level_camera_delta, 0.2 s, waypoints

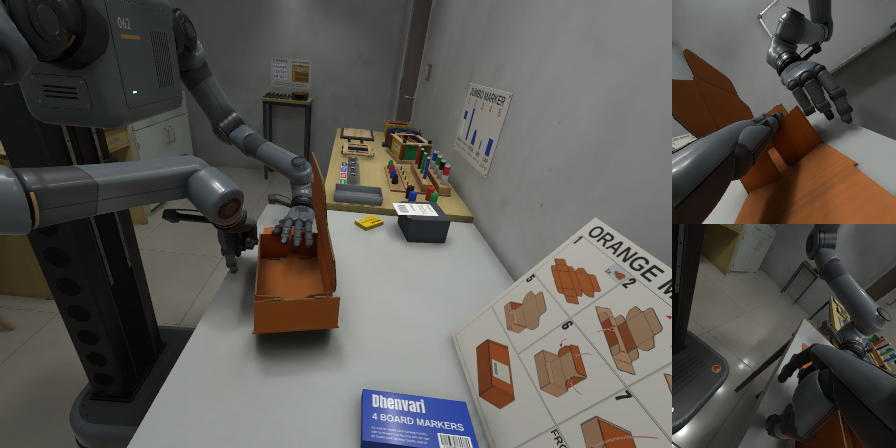R -187 424 603, 5 100 -1, 2 1 100, 29, tips 17 15 123, 26 77 125, 6 44 75, -13 41 67. L -77 445 663, -4 80 -59, -10 59 80, 27, tips 55 -104 74, 33 -142 97, 6 -153 101, -22 -143 99. Base. Camera 1249, 4 47 88, 100 -8 0

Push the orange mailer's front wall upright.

R500500499500500500500t500500500i500500500m500499500r500500500 L498510498502501502502t502501500i500500500m500501501r501501499 B500500500
